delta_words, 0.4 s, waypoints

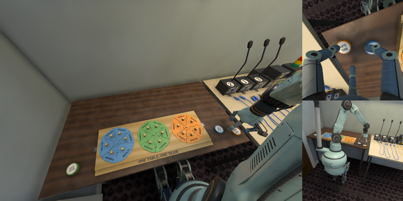R 474 526 256, 0 100 0, -82 0 58, 72, tips 0 -44 147, 38 22 147, -39 22 146. Base. Head -13 50. Camera 1367, 0 76 65, 100 0 0

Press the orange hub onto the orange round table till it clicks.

R right 29 down 1 near 6 cw 2t500500500i500500500m500500500 B500500500
